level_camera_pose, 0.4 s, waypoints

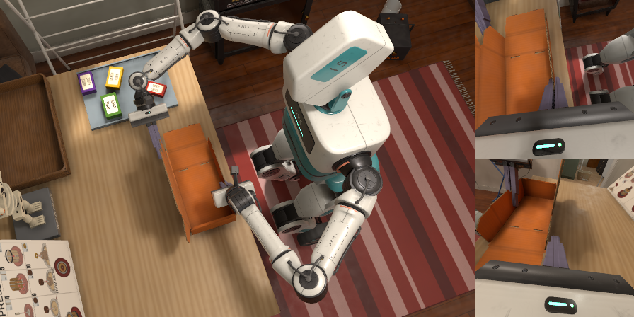R -208 1548 594, 28 53 -80, -94 0 -33, 0. L 8 1564 493, -20 86 46, 94 5 32, 3. Base. Camera 1588, 3 93 35, 100 -4 0
R448887399528553420406500467000 L502891373480586546594505532003 B500500500

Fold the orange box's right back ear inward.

R465888394525553419404500471000 L502891373480586546594505533000
